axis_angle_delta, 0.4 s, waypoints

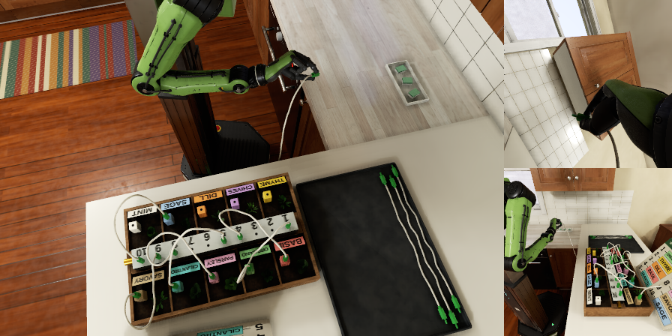R 374 -170 1168, 94 -22 -27, 34 42 84, 1, tips 17 35 124, 17 58 125, 7 45 63, -11 43 56. Base. Camera 277 -857 1934, -6 43 -90, 100 10 -2

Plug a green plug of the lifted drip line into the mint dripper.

position: 0.0 0.0 0.0; rotation: -0.99 0.14 0.07 0.1; gripper: 0.0; thumb: 0.2 1.8 -0.6; index: 0.2 -1.7 -0.6; middle: 0.0 0.0 0.0; ring: 0.0 0.0 0.0
base: 0.0 0.0 -5.2
